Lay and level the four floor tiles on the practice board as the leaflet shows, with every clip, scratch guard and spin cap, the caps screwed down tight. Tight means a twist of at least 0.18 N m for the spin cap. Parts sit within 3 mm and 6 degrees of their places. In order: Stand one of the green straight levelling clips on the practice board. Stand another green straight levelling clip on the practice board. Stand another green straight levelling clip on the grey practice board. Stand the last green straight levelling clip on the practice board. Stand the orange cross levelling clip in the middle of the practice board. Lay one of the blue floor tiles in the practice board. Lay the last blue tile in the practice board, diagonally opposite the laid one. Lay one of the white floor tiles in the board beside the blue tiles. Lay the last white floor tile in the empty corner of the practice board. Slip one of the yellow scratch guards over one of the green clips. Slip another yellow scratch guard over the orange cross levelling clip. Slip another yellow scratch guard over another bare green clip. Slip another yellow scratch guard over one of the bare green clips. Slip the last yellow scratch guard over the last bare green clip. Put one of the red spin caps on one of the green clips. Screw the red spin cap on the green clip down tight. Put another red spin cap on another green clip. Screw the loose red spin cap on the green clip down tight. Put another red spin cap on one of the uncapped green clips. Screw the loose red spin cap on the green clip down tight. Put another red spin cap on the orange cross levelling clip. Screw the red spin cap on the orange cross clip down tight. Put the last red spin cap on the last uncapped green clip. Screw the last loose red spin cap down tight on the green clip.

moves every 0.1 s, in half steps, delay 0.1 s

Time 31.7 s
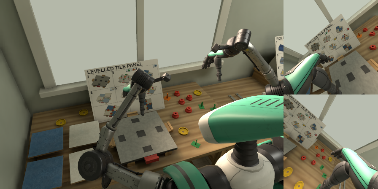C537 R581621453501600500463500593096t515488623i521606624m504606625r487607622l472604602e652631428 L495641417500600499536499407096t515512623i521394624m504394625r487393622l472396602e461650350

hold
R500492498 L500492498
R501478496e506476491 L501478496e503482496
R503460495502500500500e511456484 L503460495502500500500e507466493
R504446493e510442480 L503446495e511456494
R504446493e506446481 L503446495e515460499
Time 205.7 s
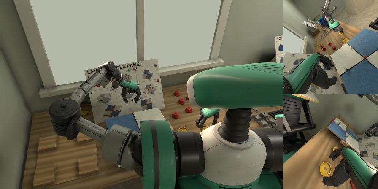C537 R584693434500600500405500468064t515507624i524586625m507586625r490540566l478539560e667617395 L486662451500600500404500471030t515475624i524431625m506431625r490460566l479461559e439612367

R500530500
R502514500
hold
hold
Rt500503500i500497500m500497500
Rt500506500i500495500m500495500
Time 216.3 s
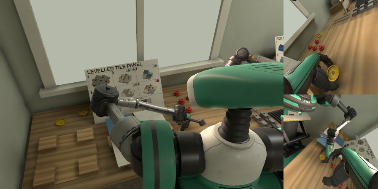C537 R587646440500600500405500468064t515507624i524586626m507586625r490540566l479539559e667602392 L554697432500600499457499410055t515491625i524419626m506421625r490460566l479461559e465617397

Lt500495500i500505500m500505500
L500498500i500505500m500505500
L500478500t500495500i500506500m500505500
L498452500t500501500i500506500m500499500
L488426498500504500500t500497500i500501500m500501500
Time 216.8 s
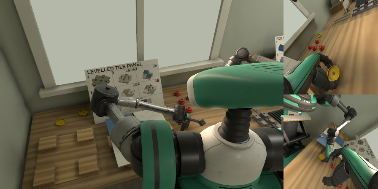C537 R587647440500600500405500468064t515507624i524586626m507586625r490540566l479539559e667602392 L554694433500600499457499410047t515488625i524426626m506427626r490460566l479461559e464615396

L477412493500506500500t501491499i500502499m500503499r500500498l500499498e464448468
L460410488500512500500t501490499m500504499r500500497l500500497e449446451
L440420484500516500500t501490499i499504499m500505499
L423442478500520500500t500492499i499505499r500500497l501500498
L413456477500524500500r500500497l501499498
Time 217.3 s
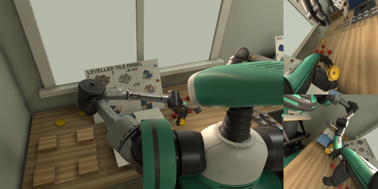C537 R587646440500600500405500468064t515507624i524586626m507586625r490540566l479539559e667602392 L544673430500600500448500414045t515486624i524425625m506427625r490460563l479461557e449605382

L405474475498526502500l501499498
L399488474498526502500r500500497l500500498
L397500473500528502500
L399508474500528500500r500499498l500499498
L401518474498526502500
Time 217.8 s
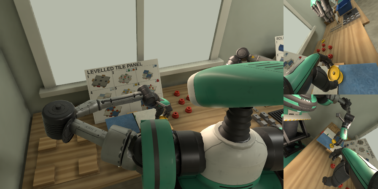C537 R587646440500600500405500468064t515507624i524586626m507586625r490540566l479539559e667602392 L519668423500600501429501429045t515487624i524426625m506427625r490460559l479461554e434612352

L405524475498526502500
L421528478498522502500r499499499
L442526486498516500500e497524455
L469518492
L488506498
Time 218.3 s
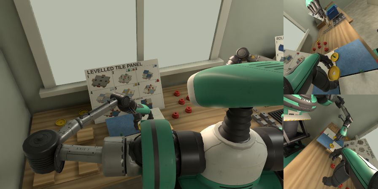C537 R587647440500600500405500468064t515507624i524586626m507586625r490540566l479539559e667603392 L500674418501600500417501444045t515487624i524426625m506427625r490458558l479459552e432619337

L498498500500500502500
L500500500
hold
L503502507
L504506513500500502500
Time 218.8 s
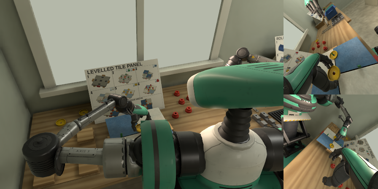C537 R587646440500600500405500468064t515507624i524586626m507586625r490540566l479539559e667602392 L499675418500600500417500444045t515487624i524426625m506427625r490458558l479459552e432619337

L502512511
L501516504
L500522500
L500526498
L500524500
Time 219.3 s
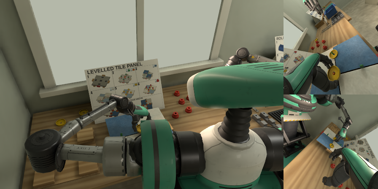C537 R587646440500600500405500468064t515507624i524586626m507586625r490540566l479539559e667602392 L499679419499600500417499444045t515487624i524426625m506427625r490458558l479459552e432619340

L500520500
L500516500
L500510500
hold
hold
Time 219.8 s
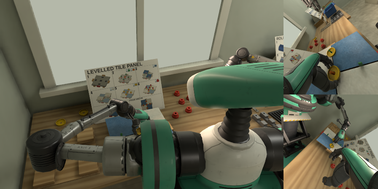C537 R587646440500600500405500468064t515507624i524586626m507586625r490540566l479539559e667602392 L499683420499600500417499444045t515487624i524426625m506427625r490458558l479459552e432619341

L500500498
hold
Lt501494500i500503500m500503499
Lt500498500i500501500m500501500
Lt500501500i500499500m500499500
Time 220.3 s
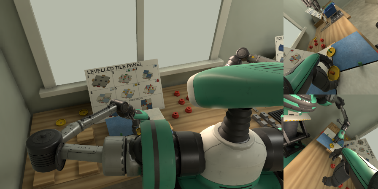C537 R587646440500600500405500468064t515507624i524586626m507586625r490540566l479539559e667602392 L499683419499600500417499444046t515487624i524426625m506427625r490458558l479459552e432619340

Lt500501500i500498500
Lt500502500i500498500m500498500
Lt500502500i500497500m500497500
Lt500505500i500493500m500493500r500500501l500500501
Lt500506500i500491500m500489500r500501504l500502503
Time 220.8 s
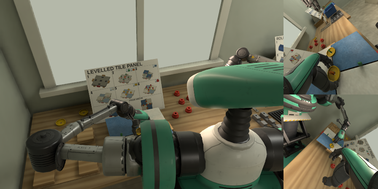C537 R587646440500600500405500468064t515507624i524586626m507586625r490540566l479539559e667602392 L499683419499600500417499444052t515490624i524423625m506424626r490458558l479459552e432619340

Lt500503500m500489500r500501504l500501505
Li500496500m500492500r500500504
Lt500499500m500495499r500499503l501500503
Lr500500502l500500502
L500496500m500501500r500500502
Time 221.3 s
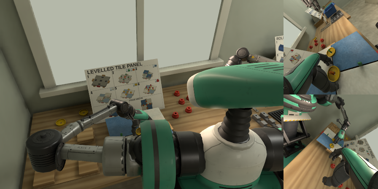C537 R587646440500600500405500468064t515507624i524586626m507586625r490540566l479539559e667602392 L499683419499600500417499444066t514494624i524414625m506411625r490459563l479461558e432619340

L500474500l500500501
L500450500m500503501r500501501l501500501
L500438500r500501501
L500442500m500501500
L500464500
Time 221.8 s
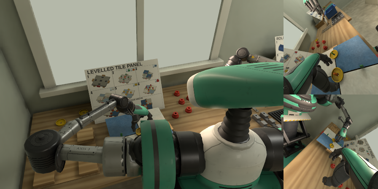C537 R587646440500600500405500468064t515507624i524586626m507586625r490540566l479539559e667602392 L499673419499600500417499444064t514493624i524414625m506414626r490460566l479461559e432618339

L500486500
hold
hold
L475502503500492500500
L446504506500484500500
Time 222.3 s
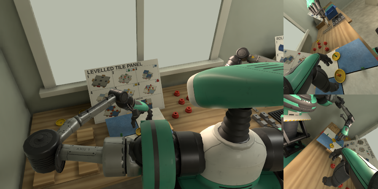C537 R587646440500600500405500468064t515507624i524586626m507586625r490540566l479539559e667602392 L499670420499600500417499444064t514493624i524414625m506414625r490460566l479461559e432618338

L417508508500476500500
L402508509500470500500
L394508511500468500500
L391508513500468500500
L391510513500468500500
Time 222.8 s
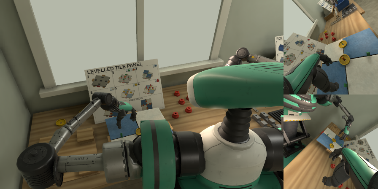C537 R587646440500600500405500468064t515507624i524586626m507586625r490540566l479539559e667602392 L476672422500600500434500425064t514493624i524414625m506414625r490460566l479461559e432621326

L391508513500468500500e507512475
L391508513500468502500
L393508513502466502500
L395510516502466502500
L398510520500466500500
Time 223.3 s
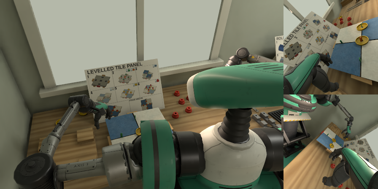C537 R587646440500600500405500468064t515507624i524586626m507586625r490540566l479539559e667602392 L447675426500600500459500409064t514493624i524414625m506414625r490460566l479461559e433622321

L406510530500464500500
L418510543502462500500
L436510553502462502500
L451510562500462502500
L463508572502464500500
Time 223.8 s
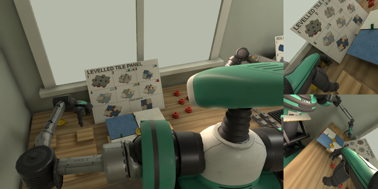C537 R587646440500600500405500468064t515507624i524586626m507586625r490540566l479539559e667602392 L425678436500600500491500400064t514493624i524414625m506414625r490460566l479461559e432620331

L474508578502464500500
L482510582502462502500
L484510582502462502500e508484581
L488508571502470502500
L491502555502478500500
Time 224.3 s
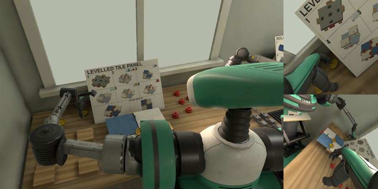C537 R587646440500600500405500468064t515507624i524586626m507586625r490540566l479539559e667602392 L418681455501600500524500403064t514493624i524414625m506414625r490460566l479461559e433617351

L498504528500486500500
L500498510
hold
hold
L502500500
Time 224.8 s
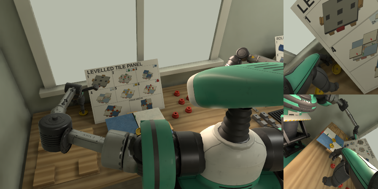C537 R587646440500600500405500468064t515507624i524586626m507586625r490540566l479539559e667602392 L417681461501600500532500405064t514493624i524414625m506414625r490460566l479461559e434616355

hold
L502500502
L502500502
hold
hold
L496516509
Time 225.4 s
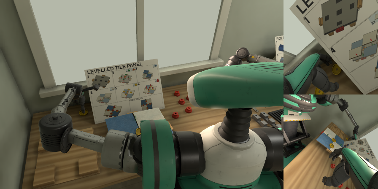C537 R587646440500600500405500468064t515507624i524586626m507586625r490540566l479539559e667602392 L417681461500600500532500405064t514493624i524414625m506414625r490460566l479461559e434616356

L490532520
L489542526
L488544528502500502500
L489546524
L490544518
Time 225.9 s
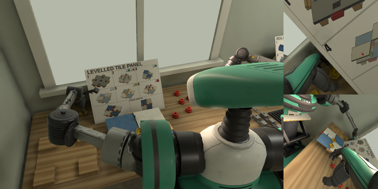C537 R587646440500600500405500468064t515507624i524586626m507586625r490540566l479539559e667602392 L415692467500600500532500405064t514493624i524414625m506414625r490460566l479461559e438619365

L494536511
L497526504
L500512500
L500504498500500500500t501499500
hold
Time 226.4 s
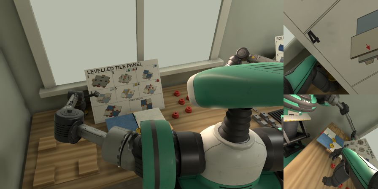C537 R587646440500600500405500468064t515507624i524586626m507586625r490540566l479539559e667602392 L414697469500600500532500405064t514493624i524414625m506414625r490460566l479461559e439621368

hold
L500502500t501497500i500503500m500503500
Lt501495500i500505500m500505500
L500500500i500505500
Lt501494500i500505500m500505500
Li500505500m500505500
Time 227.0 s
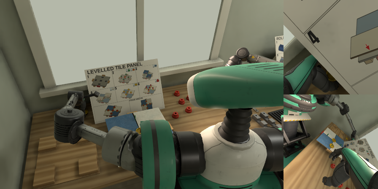C537 R587646440500600500405500468064t515507624i524586626m507586625r490540566l479539559e667602392 L414697469500600500532500405055t515490624i524420625m506419625r490460566l479461559e439621368

Lt500495500i500505500m500505500
Lt500495500i500505500m500505500
L500498498t500495500i500505500m500505500
L501482494t501500500i500505500m500505500
L503462486t500497500i499501500m500501500
